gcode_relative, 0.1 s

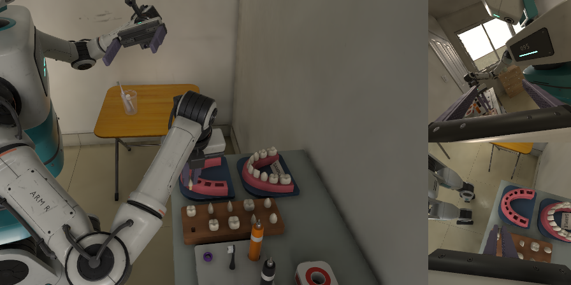R 414 -234 116, 3 31 -95, 99 -12 0, 11. L 355 65 330, -44 -90 -7, -84 44 -31, 128. Base. Camera 223 -821 690, 32 73 -60, 92 -38 2

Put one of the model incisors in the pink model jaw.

T1 G91 G1 X5.5 Y20.7 Z-0.5 A0.1 B0.0 C1.8 S0.0
